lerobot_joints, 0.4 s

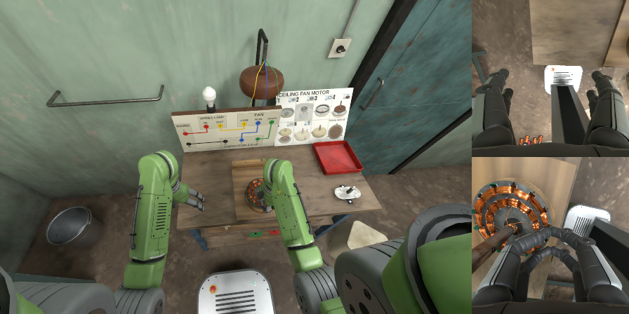R joints -5 -39 66 77 133 130 -54, 389 -168 99, 0 0 -100, -98 -22 0, 0, tips 18 -5 145, 18 6 146, -18 5 145, -18 -4 145. L joints -7 -46 84 77 117 151 -145, 381 159 187, 0 0 -100, 0 -100 0, 126, tips 18 74 147, 18 -74 147, -18 -74 147, -18 74 147. Torso joints 790. Base. Camera 106 -8 829, 59 -6 -80, -11 -99 0
{"right_j1.pos": -5.4, "right_j2.pos": -38.9, "right_j3.pos": 66.0, "right_j4.pos": 76.9, "right_j5.pos": 132.8, "right_j6.pos": 130.5, "right_j7.pos": -54.4, "right_grip.pos": 0, "right_thumb_x.pos": 18.2, "right_thumb_y.pos": -4.6, "right_thumb_z.pos": 145.4, "right_index_x.pos": 18.4, "right_index_y.pos": 5.8, "right_index_z.pos": 145.9, "right_middle_x.pos": -18.4, "right_middle_y.pos": 4.8, "right_middle_z.pos": 145.2, "right_ring_x.pos": -18.4, "right_ring_y.pos": -4.5, "right_ring_z.pos": 145.3, "left_j1.pos": -7.3, "left_j2.pos": -46.3, "left_j3.pos": 83.6, "left_j4.pos": 76.5, "left_j5.pos": 117.3, "left_j6.pos": 151.0, "left_j7.pos": -145.4, "left_grip.pos": 100, "left_thumb_x.pos": 18.4, "left_thumb_y.pos": 74.0, "left_thumb_z.pos": 146.6, "left_index_x.pos": 18.4, "left_index_y.pos": -74.1, "left_index_z.pos": 146.5, "left_middle_x.pos": -18.4, "left_middle_y.pos": -74.1, "left_middle_z.pos": 146.5, "left_ring_x.pos": -18.4, "left_ring_y.pos": 74.1, "left_ring_z.pos": 146.5, "t1.pos": 790.4, "forward.pos": 0.0, "left.pos": 0.0, "turn_left.pos": 0.0}

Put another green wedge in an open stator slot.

{"right_j1.pos": -5.6, "right_j2.pos": -38.6, "right_j3.pos": 65.4, "right_j4.pos": 76.9, "right_j5.pos": 133.1, "right_j6.pos": 129.9, "right_j7.pos": -53.8, "right_grip.pos": 0, "right_thumb_x.pos": 18.2, "right_thumb_y.pos": 20.7, "right_thumb_z.pos": 129.4, "right_index_x.pos": 18.4, "right_index_y.pos": -31.2, "right_index_z.pos": 118.8, "right_middle_x.pos": -18.4, "right_middle_y.pos": -30.8, "right_middle_z.pos": 119.2, "right_ring_x.pos": -18.4, "right_ring_y.pos": 31.0, "right_ring_z.pos": 119.3, "left_j1.pos": -7.3, "left_j2.pos": -46.3, "left_j3.pos": 83.6, "left_j4.pos": 76.5, "left_j5.pos": 117.3, "left_j6.pos": 151.0, "left_j7.pos": -145.4, "left_grip.pos": 100, "left_thumb_x.pos": 18.4, "left_thumb_y.pos": 74.0, "left_thumb_z.pos": 146.6, "left_index_x.pos": 18.4, "left_index_y.pos": -74.1, "left_index_z.pos": 146.5, "left_middle_x.pos": -18.4, "left_middle_y.pos": -74.1, "left_middle_z.pos": 146.5, "left_ring_x.pos": -18.4, "left_ring_y.pos": 74.1, "left_ring_z.pos": 146.5, "t1.pos": 790.4, "forward.pos": -0.1, "left.pos": 0.0, "turn_left.pos": 0.0}
